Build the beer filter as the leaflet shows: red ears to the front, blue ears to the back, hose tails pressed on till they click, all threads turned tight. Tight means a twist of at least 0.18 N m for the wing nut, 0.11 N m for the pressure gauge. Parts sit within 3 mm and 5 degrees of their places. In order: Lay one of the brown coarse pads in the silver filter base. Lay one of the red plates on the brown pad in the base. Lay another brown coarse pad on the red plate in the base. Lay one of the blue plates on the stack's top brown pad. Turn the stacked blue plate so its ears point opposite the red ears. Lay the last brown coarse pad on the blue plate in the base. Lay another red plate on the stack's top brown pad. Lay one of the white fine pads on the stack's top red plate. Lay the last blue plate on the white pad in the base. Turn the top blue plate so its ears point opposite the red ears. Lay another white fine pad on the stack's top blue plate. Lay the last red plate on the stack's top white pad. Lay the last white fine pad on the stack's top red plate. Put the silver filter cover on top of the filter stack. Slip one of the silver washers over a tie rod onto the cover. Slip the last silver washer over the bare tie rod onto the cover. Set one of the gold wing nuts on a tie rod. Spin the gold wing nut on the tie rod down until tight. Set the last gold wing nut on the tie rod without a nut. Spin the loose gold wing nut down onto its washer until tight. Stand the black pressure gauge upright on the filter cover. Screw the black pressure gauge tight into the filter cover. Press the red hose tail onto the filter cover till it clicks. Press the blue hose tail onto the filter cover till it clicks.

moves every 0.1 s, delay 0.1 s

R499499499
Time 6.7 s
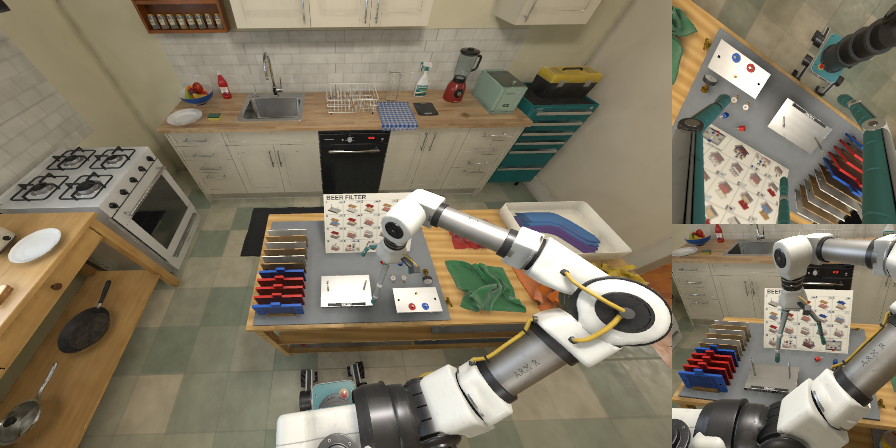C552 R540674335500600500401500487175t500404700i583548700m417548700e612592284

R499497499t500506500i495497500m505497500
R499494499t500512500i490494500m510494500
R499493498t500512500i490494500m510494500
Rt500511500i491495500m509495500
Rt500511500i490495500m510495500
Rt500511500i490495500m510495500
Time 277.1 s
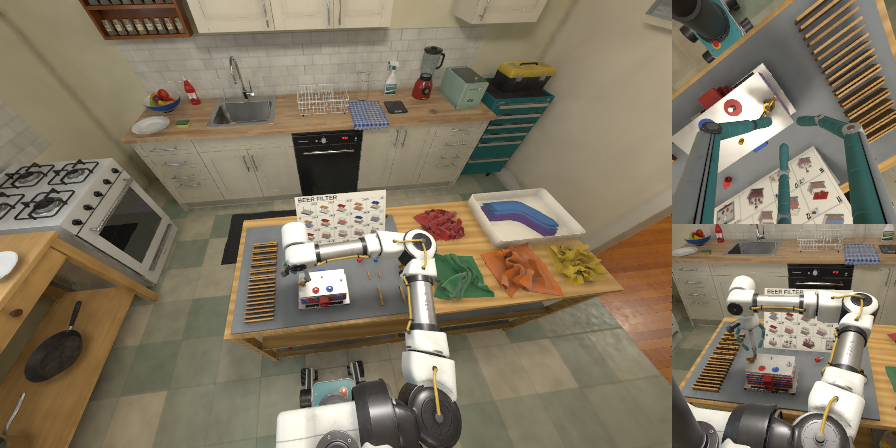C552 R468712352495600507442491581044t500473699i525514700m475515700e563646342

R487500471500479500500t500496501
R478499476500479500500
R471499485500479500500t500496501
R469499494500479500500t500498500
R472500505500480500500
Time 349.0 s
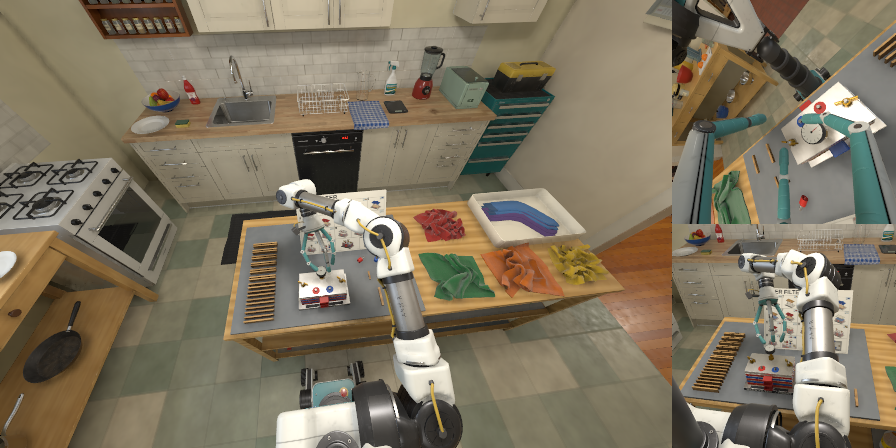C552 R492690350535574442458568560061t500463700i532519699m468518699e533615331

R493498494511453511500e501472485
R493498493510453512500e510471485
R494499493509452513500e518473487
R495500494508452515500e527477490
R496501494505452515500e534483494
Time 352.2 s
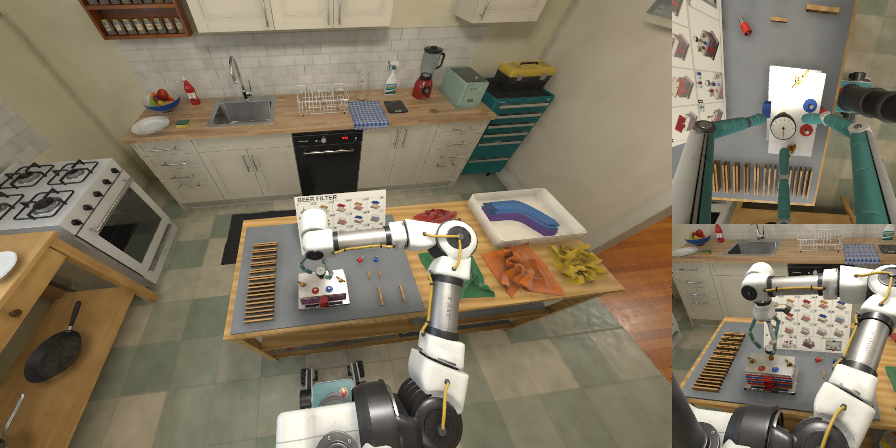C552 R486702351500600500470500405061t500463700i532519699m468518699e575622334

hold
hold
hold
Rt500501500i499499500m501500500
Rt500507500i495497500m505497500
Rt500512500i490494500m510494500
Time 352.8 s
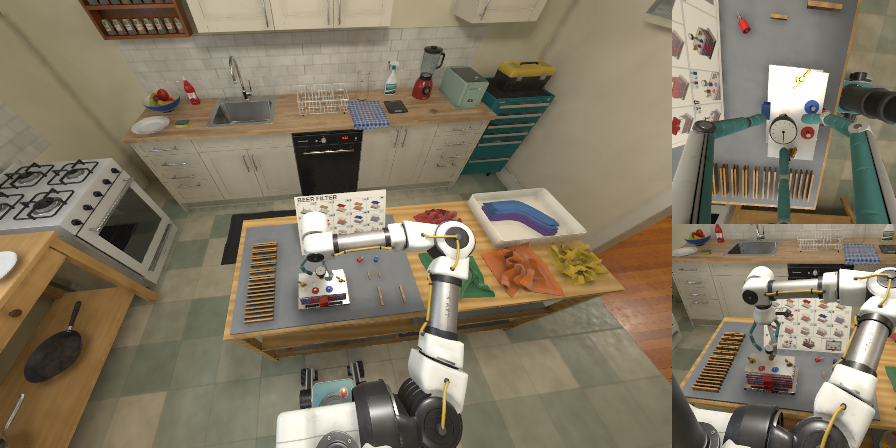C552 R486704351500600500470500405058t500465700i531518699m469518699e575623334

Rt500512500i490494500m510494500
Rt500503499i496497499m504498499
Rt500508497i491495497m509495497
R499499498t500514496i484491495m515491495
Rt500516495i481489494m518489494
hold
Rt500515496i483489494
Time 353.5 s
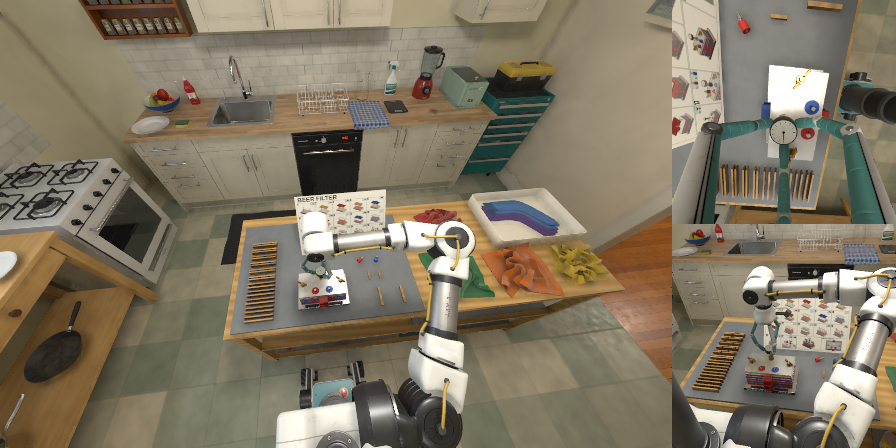C552 R486704351500600500470500405036t500475698i521512698m479512698e575623334

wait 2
R499499498500516500500e501493497
R499499498500534500500
R499499498500552500500
R499499498500563500500e498485494
R499499498500570500500
R499499498500573500500
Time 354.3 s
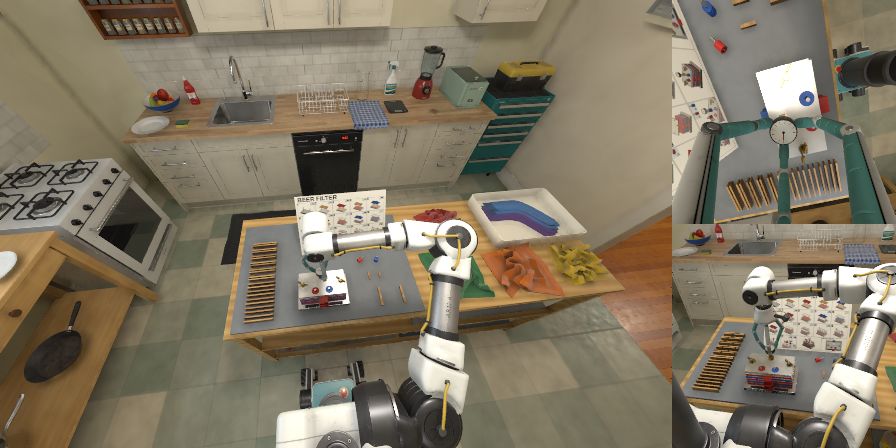C552 R486704351500600500426500432036t500475698i521512698m480512698e575618332

R499499498500575500500e495480492
R499499498500576500500
R499499498500576500500
R499499498500576500500e493480491
R499499498499575500500
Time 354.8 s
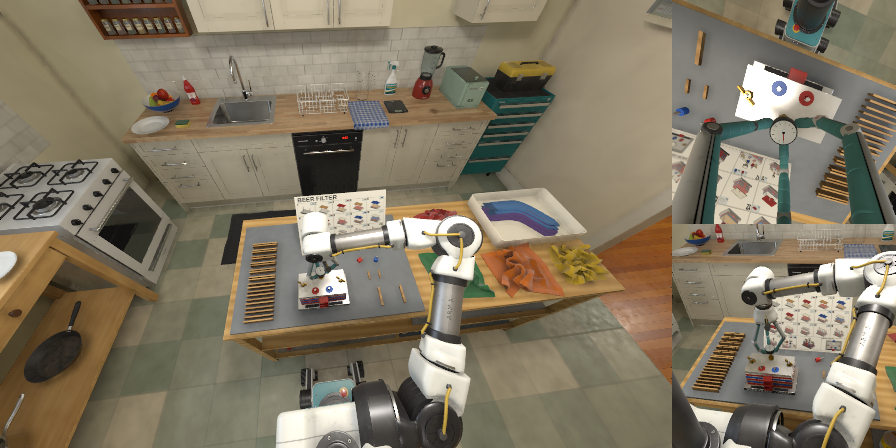C552 R486704351500600500403500525036t500475698i521512698m479512698e572610329

R499499498499575500500e490477489
R499499497499575500500
R498499497500575500500e488475487
R498499497500576500500
R498499498500576499500t500513497m518488494e484474485
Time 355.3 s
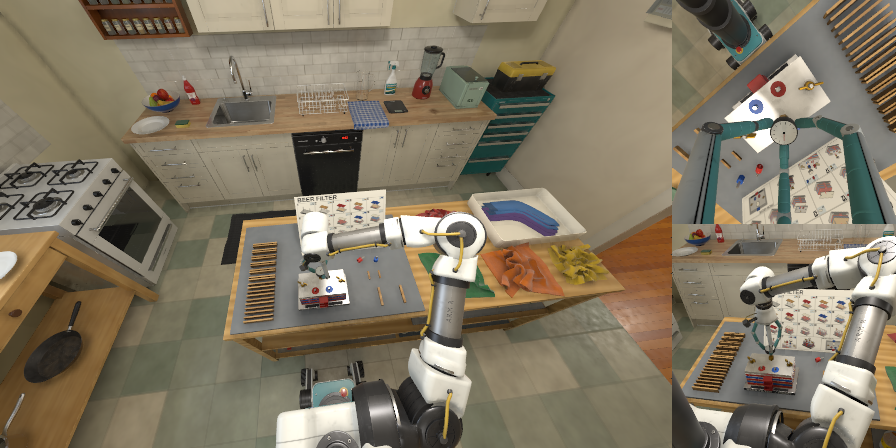C552 R486704351500600500469500595036t500476698i521513698m479513698e568601324

R498499498500576500500
R498499498500576500500e481473482
R498499498500574500500
R498499498500568500500t500510498i488490496m514491496e479476482
R498499498500546500500t500503499i496497499m505497499
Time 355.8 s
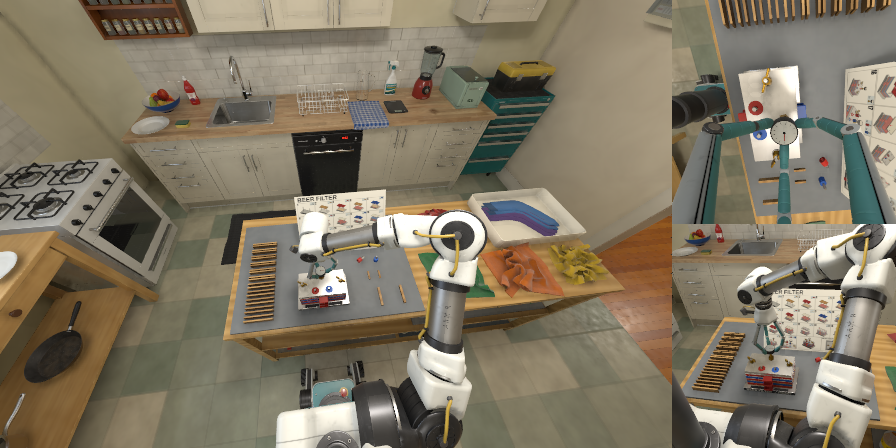C552 R486704351500600500563500577036t500476698i521513698m479513698e561591318

R498499498500519500500t500499500i500501500m499500500
R499499498500484500500t500498500i500501500m498500500
R499499498500457500500t500498500i501500500m498500500e516517513
R499500499500439500500t500497500i501500500m498500500
R499500499500432500500t500496500i503501500m497502500e521526518
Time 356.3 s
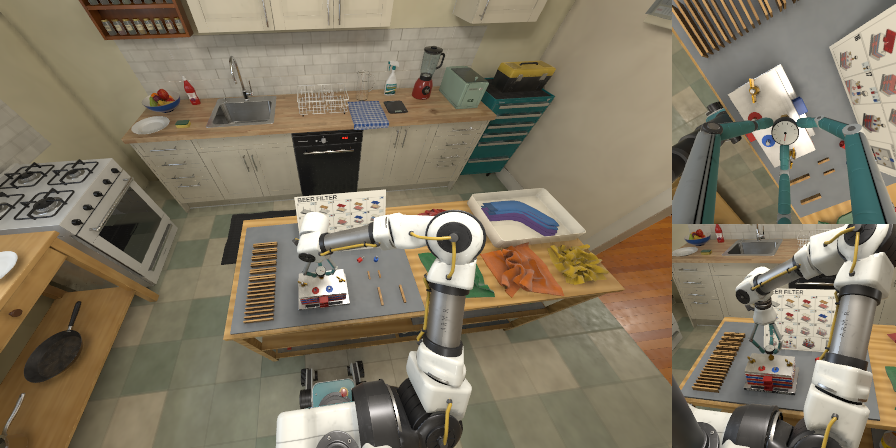C552 R486704351500600500566500575041t500474699i523515699m477514699e562593319

R499499499500429500500t500497500
R499499499500427500500e519527516
R500499499500426500500t500498500i502500500m499500500
R500499499500426500500t500498501m499500501e515526514
R499499499500426500500m498500501
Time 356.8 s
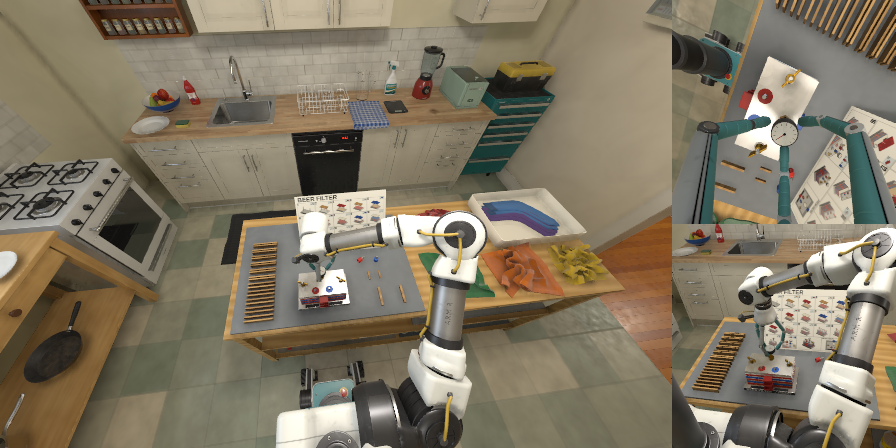C552 R486704351500600500477500597048t500469699i526516699m474516699e569603325

R499499499500426500500i501500501e512524512
R499499499500426500500t500499500
R499499499500427500500e510522510
R499499499500427500500
R499499499501427500500e508521509
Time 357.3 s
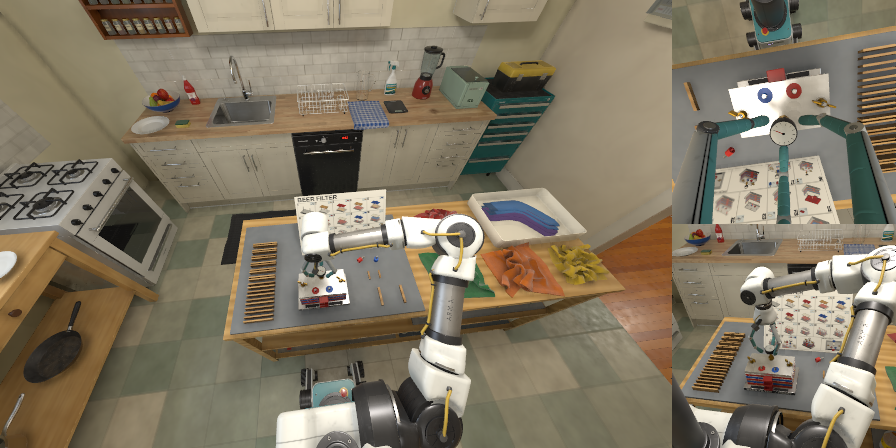C552 R486704351500600500406500535051t500467699i528516700m472516700e573611330

R499499499501426500500
R499499499500426500500e506520508
R499499499500426500500
R499499499500426500500e506518506
R499499499500426500500
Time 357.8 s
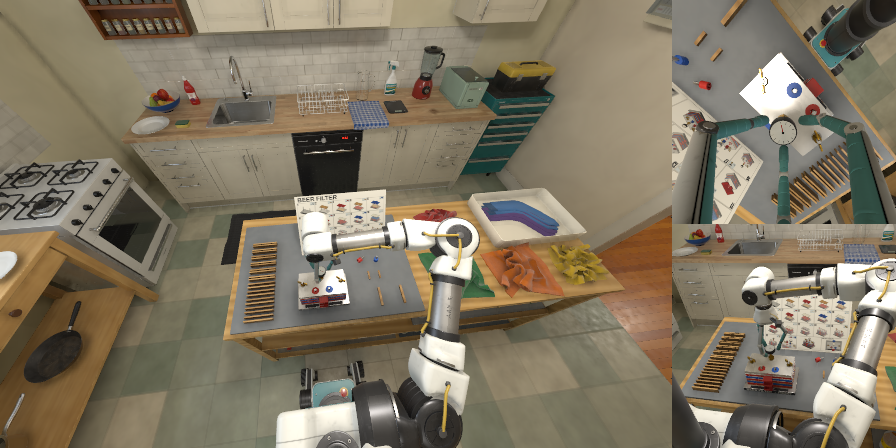C552 R486704351500600500419500441051t500467699i528516700m472516700e575619333

R500499498501427500500e505517505
R499499498501427500500
R499499499501427500500e504517505
R499499499500426500500
R499499499500426500500e502517505
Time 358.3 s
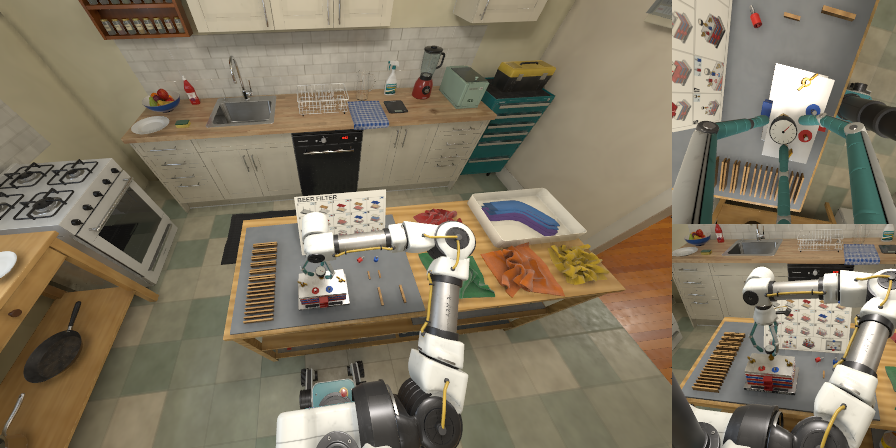C552 R486704351500600500503500400051t500467699i528516700m472516700e576626335

R499499499500425500500
R499499499501427500500t500503500i497498500m503499500e501515504
R499499499501436500500t500505500i495497500m505498500
R499499498500448500500t500505500
R499499498500466500500t500505500i495497500m504497500
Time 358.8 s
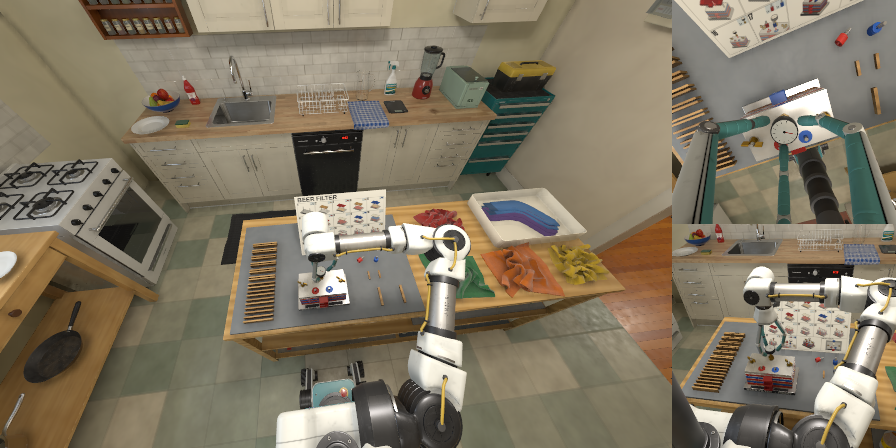C552 R486704351500600500583500444044t500471699i524514700m476514700e576631336

Rt500501500i499499500m500499500
Rt500504499i493496498m505497499
Rt500508497i488492495m511494496
Rt500506498i490493496m509495497
Rt500507498i489492496m509495497
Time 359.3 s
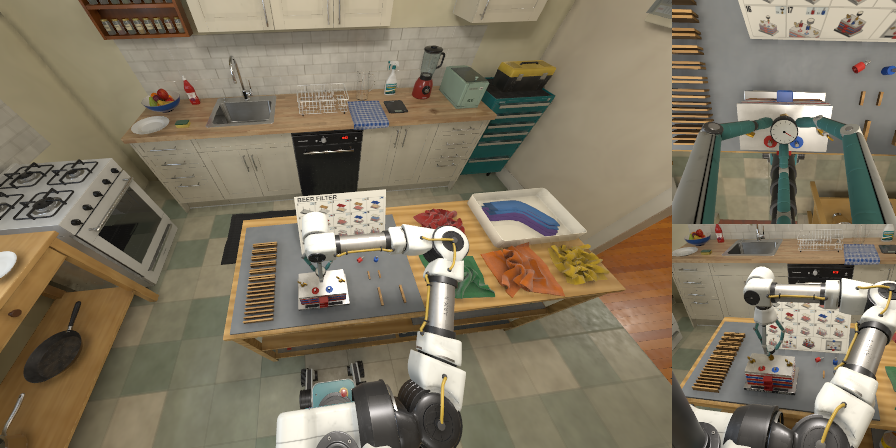C552 R486704351500600500593500464036t500475698i522514699m480512699e576632337

Rt500509498i487491496m511494497
Rt500510497i485490495m513493496
R498499499500502500500t500513497i482488494m516491495e501497499
R499499499500515500500t500514496i480486493m518490494e502494498
R499499499500532500500
R499499499500550500500m517489494
R499499499500562500500i479487493e500490497
R499499499500569500500
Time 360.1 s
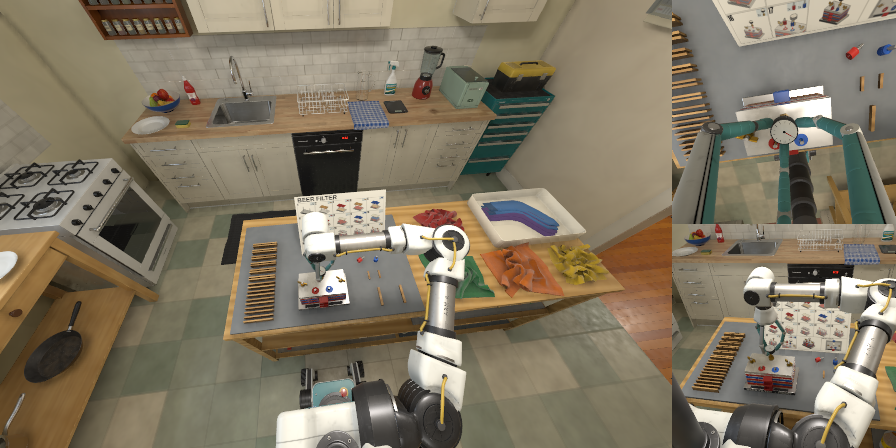C552 R486704351500600500576500435036t500475698i522513699m480512699e576630336

R499499499500571499500e501485495
R499499499500572500500
R499499499500573500500e499482494
R499499498500574500500
R499499498500574500500
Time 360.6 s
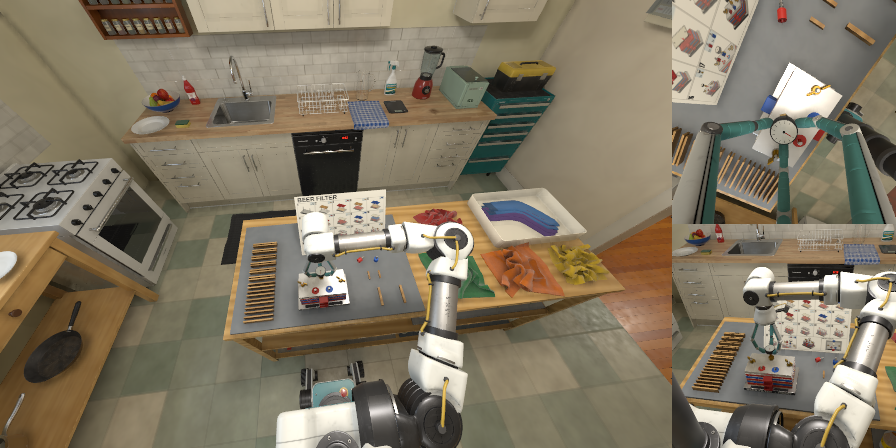C552 R486704351499600500492500400035t500475698i521513699m480511699e576623334

R499499498500574500500e499484494
R499499498500574500500t500515496i481488493
R499499498499573500500e497482493
R499499498499572500500
R499499498499572500500
